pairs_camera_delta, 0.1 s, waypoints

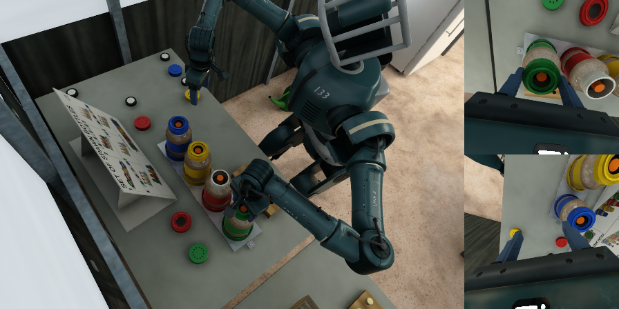R -106 -204 998, -11 51 85, -38 77 -51, 76. L 35 155 882, -12 51 85, -58 -73 36, 66. Base. Camera 996, 12 -52 -85

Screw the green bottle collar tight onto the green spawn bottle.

R: position x=+0 y=+0 z=+0 rotation rx=-0.7 ry=-0.2 rz=+0.1 grip=+1 | L: position x=+0 y=+2 z=+4 rotation rx=-5.9 ry=+25.4 rz=+41.8 grip=-16 | base forward=+0 left=+0 turn_left=+0.0
